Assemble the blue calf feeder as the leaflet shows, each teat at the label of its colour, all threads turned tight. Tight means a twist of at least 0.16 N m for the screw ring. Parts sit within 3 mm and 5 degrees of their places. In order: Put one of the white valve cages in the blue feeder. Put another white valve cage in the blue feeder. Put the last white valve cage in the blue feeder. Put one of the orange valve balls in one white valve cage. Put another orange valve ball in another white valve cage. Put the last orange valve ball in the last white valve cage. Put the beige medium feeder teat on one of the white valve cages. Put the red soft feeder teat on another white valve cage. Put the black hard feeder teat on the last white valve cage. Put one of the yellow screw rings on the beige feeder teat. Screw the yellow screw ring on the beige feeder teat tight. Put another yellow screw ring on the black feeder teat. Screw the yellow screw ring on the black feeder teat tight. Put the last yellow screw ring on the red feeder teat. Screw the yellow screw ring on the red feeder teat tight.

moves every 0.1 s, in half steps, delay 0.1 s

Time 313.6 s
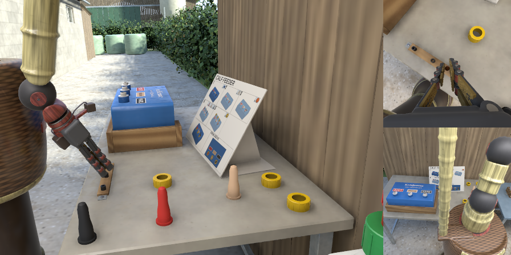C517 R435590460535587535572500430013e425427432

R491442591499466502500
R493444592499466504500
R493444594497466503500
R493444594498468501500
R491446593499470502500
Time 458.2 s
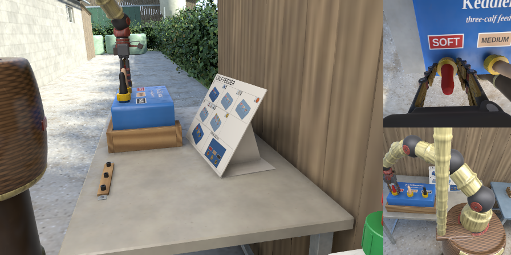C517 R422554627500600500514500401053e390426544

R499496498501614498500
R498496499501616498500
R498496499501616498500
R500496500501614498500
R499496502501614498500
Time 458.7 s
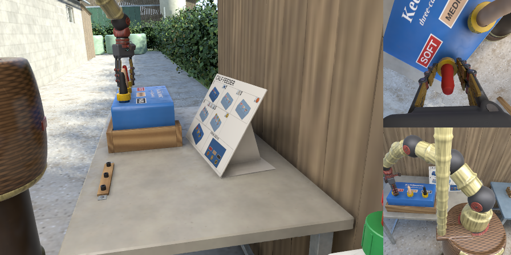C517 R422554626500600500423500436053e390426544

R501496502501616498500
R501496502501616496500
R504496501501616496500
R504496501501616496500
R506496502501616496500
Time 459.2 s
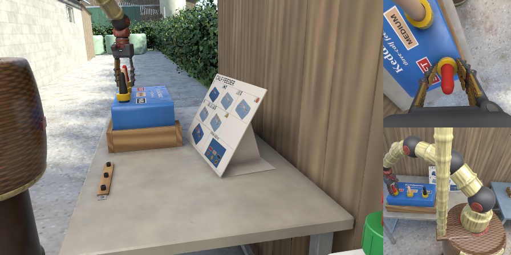C517 R421554626499600499406499534053e390427544

R506496502499614496500
R508496500499614496500
R508496500500616494500
R509496498500616494500
R507498498499616496500
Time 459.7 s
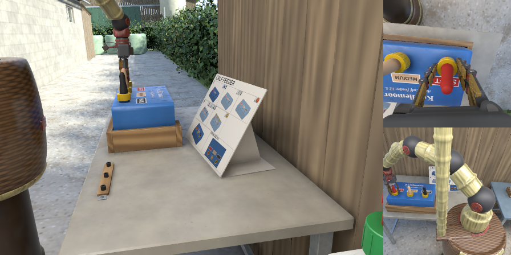C517 R421554626499600500481500598053e390427544

R507496498499614496500
R507496496499614496500
R507496496499608498510
R507496496499570498500
R508496494499528498500
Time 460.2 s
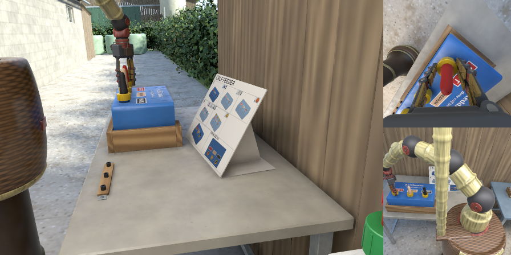C517 R421554627499600501571500570053e390426544

hold
hold
hold
R495496496501492498500
R492496498500454500500
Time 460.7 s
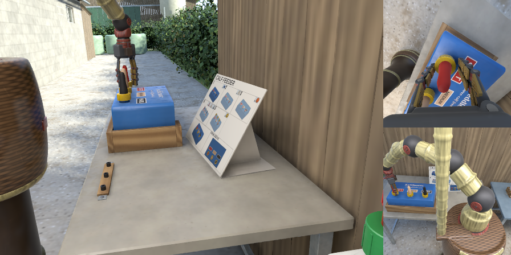C517 R423555626500600500575500566063e391426544

R495494496500412500500
R499496498500390500500
R501496496500386500500
R499496496499384502500
R499494498499386502500
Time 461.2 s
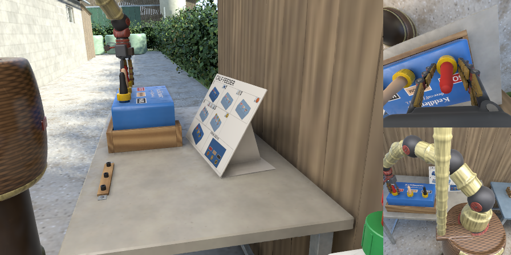C517 R422555626500600500502500600063e390426544

R499496498500386500500
R499496498500386500500
R499496498499386502500
R499494498499386502500
R499496496501386502500
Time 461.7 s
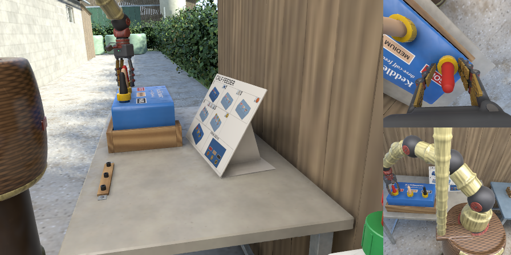C517 R422554627500600499415500553063e390426544

R499496496502386501500
R499496496500386500500
R497496497500386500500
R497496497499386502500
R499496498499386502500
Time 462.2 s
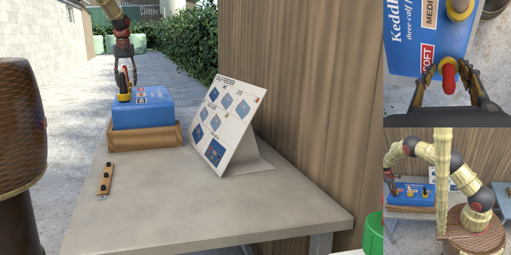C517 R422555626500600500411500454063e390426544

R499494498502386501500
R499496498502386501500
R499496498500386500500
R499496498500386500500
R499496498499386502500
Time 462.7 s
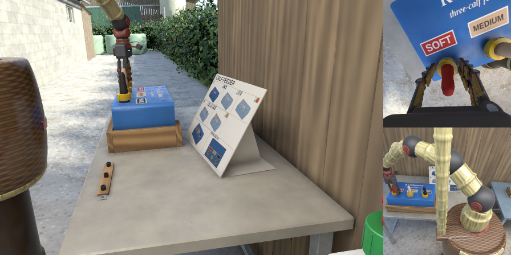C517 R422554627500600500494500400063e390426544

R497496495499386502500
R499496496499386502500
R499494498502392501500
R499494498502432501500
R497496495500474500500
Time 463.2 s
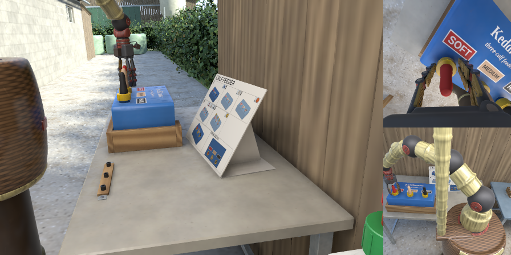C517 R422554627500600500580500440063e390426544

R497496495500496500500
R499496498
hold
R499496498500500500480
hold
R499496496500508500500
R499496496500548500500
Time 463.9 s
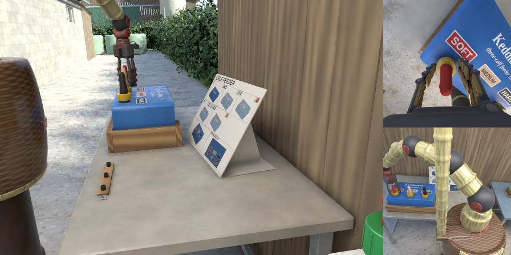C517 R422554627500600500583500444063e390426544

R499496496500588500500
R502496494501610498500
R502496494499616498500
R501496496499618498500
R501496496499616498500
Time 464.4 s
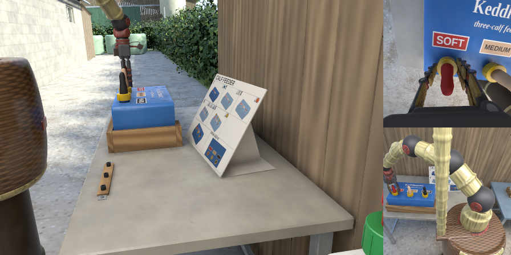C517 R421555627500600500524500403053e390426544

R501496496499616498500
R501496496499616498500
R502496499499616498500
R502496499499616498500
R502496499499616498500
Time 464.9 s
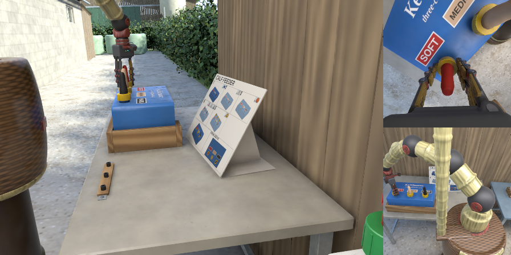C517 R421555626500600500429500430053e390426544

R502496499501616498500
R502496499501616498500
R504496499501618498500
R504496499501618498500
R504496499499616498500
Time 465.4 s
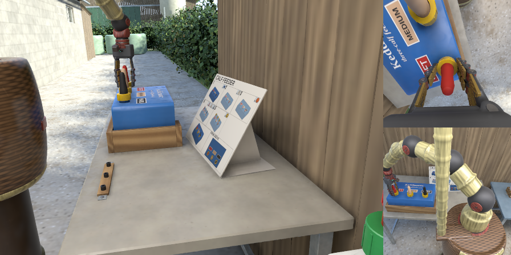C517 R421555626499600500403499526053e390426544

R504496499499616496500
R504496499499616496500
R505496497499616496500
R507496498499616496500
R507496498497616495500
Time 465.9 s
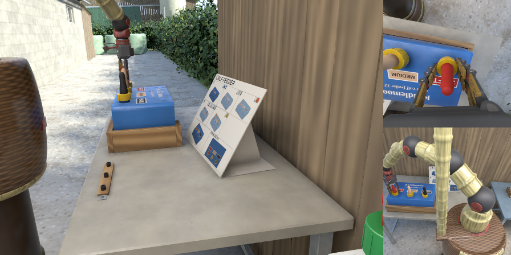C517 R421555626499600501473499596053e390426544

R507496498497610497511
R505496497497570497500
R506496495497528497500
hold
hold
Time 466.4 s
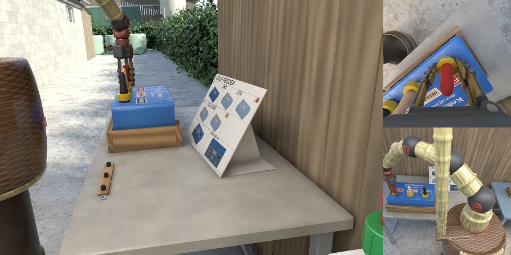C517 R421555627499600501544499590053e390426544

hold
hold
hold
R497494497500492500500
R499496498500456500500
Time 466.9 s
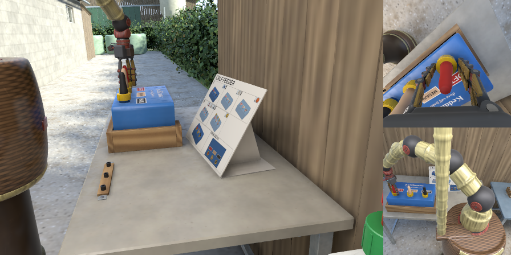C517 R422555626500600500544500590064e390426544

R499496498500416500500
R499498498499396502500
R499496498501392502500
R499496496501390502500
R499494496500390500500
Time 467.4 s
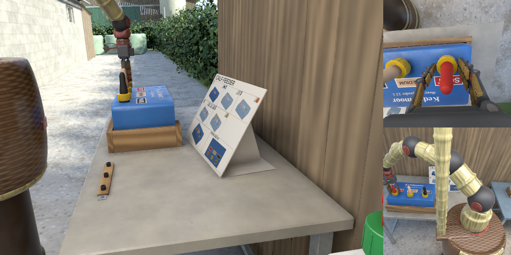C517 R422555627500600500477500597064e390427544

R499496496500390500500
R497496497500392500500
R499496498499392502500
R499496498499390502500
R499496498502390501500
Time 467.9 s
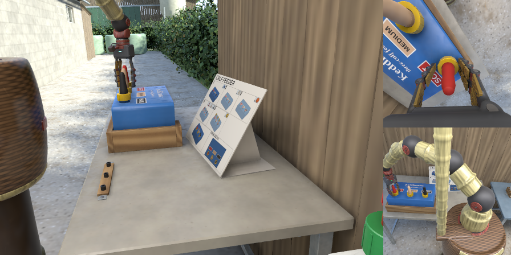C517 R422555626500600499406500534064e390427544

R497496495502390501500
R497494497500390500500
R499494498499392502500
R499496498499392502500
R499498496502390501500
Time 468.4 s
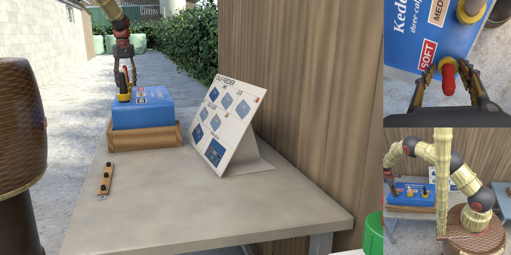C517 R422555627500600500420500440064e390426544

R499498498502390501500
R499494498500392500500
R499494498500392500500
R497496497499390502500
R497496495499390502500
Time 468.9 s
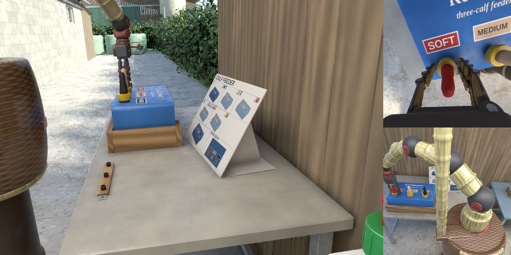C517 R422555627500600500506500400064e390426544

R499496498501398502500
R499496496502434501500
R499496496
hold
hold
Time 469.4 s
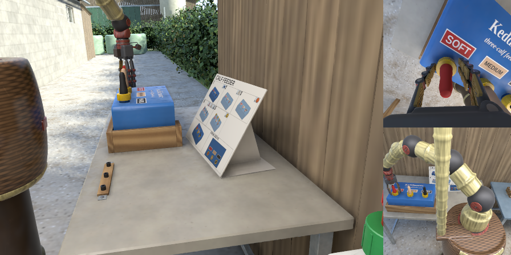C517 R422555626500600500568500427064e390426544

R499496498500500500480
R499496498
hold
R497494497
hold
hold
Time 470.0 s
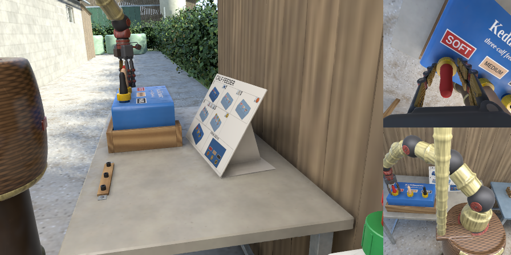C517 R422555627500600500568500427055e390426544

hold
hold
R499496496500524500500
R499496496500568500500
R499496496499600498500
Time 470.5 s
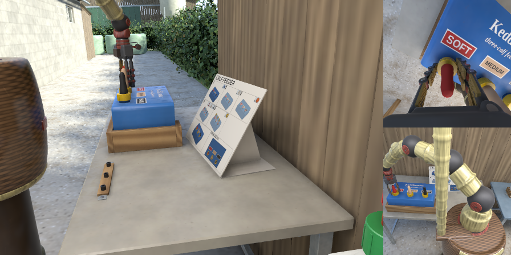C517 R422555627500600500564500423053e390426544

R499496496499612498500
R499496498499612498500
R499496498499612498500
R499496498498612499500
R500496500500614500500
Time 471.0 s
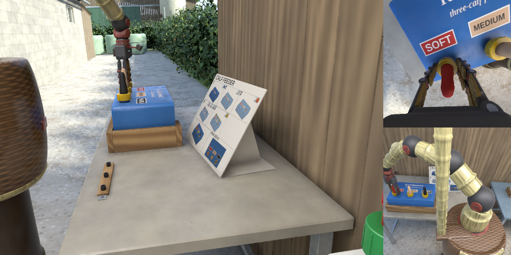C517 R422555626500600500474500404053e390426544

R500496500500614500500
R499496502500612500500
R499496502501612498500
R501496502501614498500
R501496502501614498500
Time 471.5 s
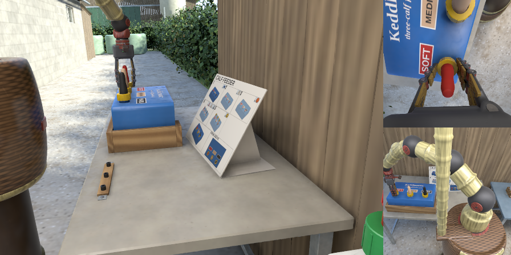C517 R421555626500600500404500472053e390427544

R503496503501612498500
R503496503501612498500
R504496501501614496500
R506496502502614494500
R506496502500612494500
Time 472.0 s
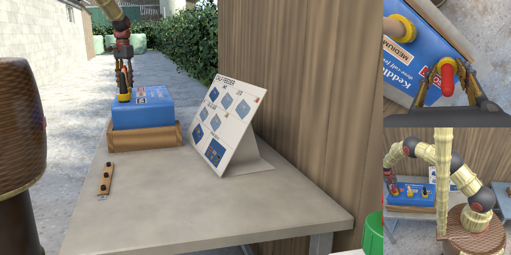C517 R421556626498600499426499567053e391427544

R506496500499612496500
R506496500499612496500
R506496500499614496500
R507496498497614495500
R505496497499616496500
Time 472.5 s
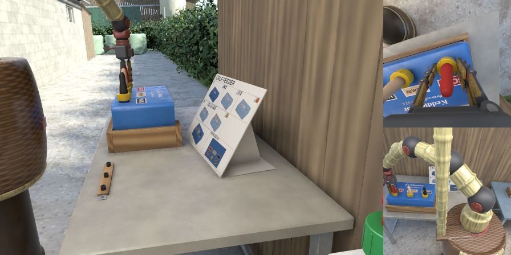C517 R421556627499600500517500599054e390427544

R503496497501618498500
R501496498501612498500
R501496498499602498500
R502496501499590498500
R501496502501580498500
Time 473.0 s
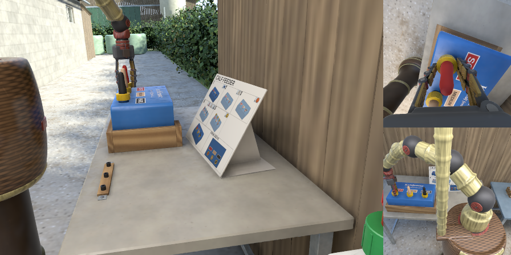C517 R421556626500600500590500543054e390427544

R503496503502568499500
R504494501502556499500
R506494500501538498500
R506494495501520498500
hold
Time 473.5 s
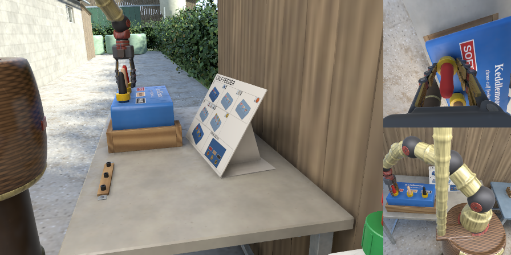C517 R421556627499600500600501491053e390427545

hold
R504494493499504498500
hold
hold
R499496498500500500500
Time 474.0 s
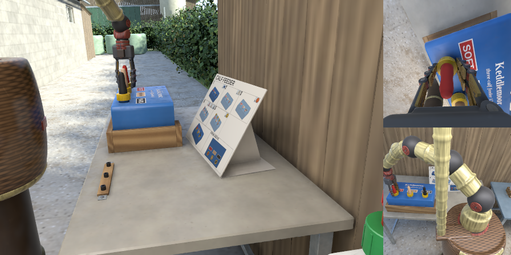C517 R421556627499600500599501489053e390427544

hold
hold
hold
R497496497500500500500
hold
hold
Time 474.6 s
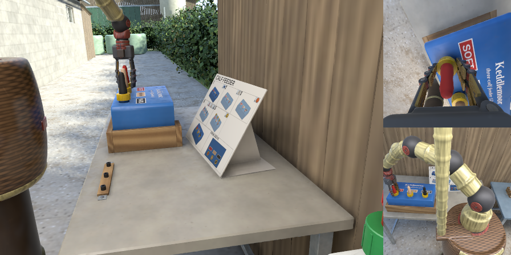C517 R421556627499600500599501489053e390427544

hold
R499496498500500500513
hold
hold
hold
hold
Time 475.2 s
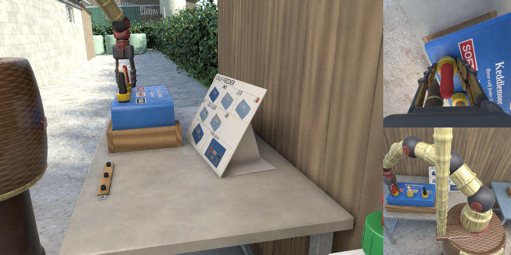C517 R421556627499600500599501489059e390427544

hold
R499492496500500500540
R502476494501502498540
R502456492501502498540
R498434487501500498540
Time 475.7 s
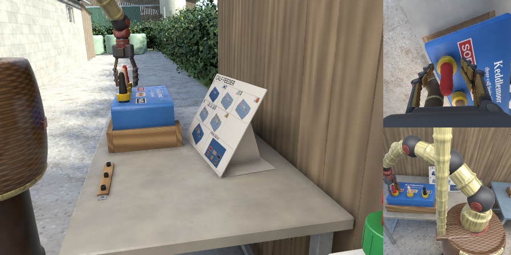C517 R421554627500600500599500488080e390426544

R492420479501498498540
R486416471506496500539
R484418464513492500500
R484428457519486499500
R482436455523482499500
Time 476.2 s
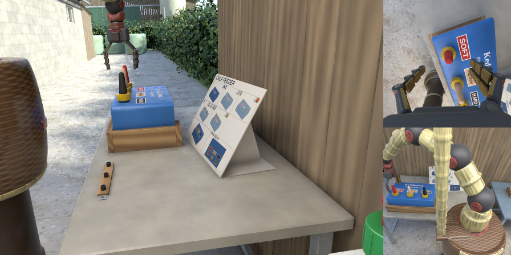C517 R419535620501600507600500492123e387408535

R481444452527480502500
R479448452527480502500
R477452451526480504500
R475456451525482506500
R477460453524484505500
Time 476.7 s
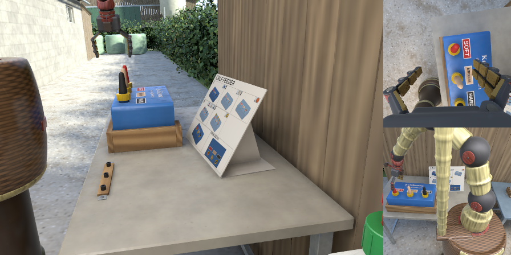C517 R414521608497595531599500510132e383388515

R480466456520484504500
R484472462518486503500
R486478469513488504500
R490484478510492503500
R492488485508494502500
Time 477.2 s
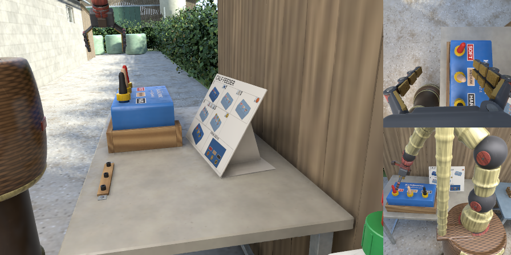C517 R410514599490589545598499522132e380381500

hold
hold
hold
hold
hold
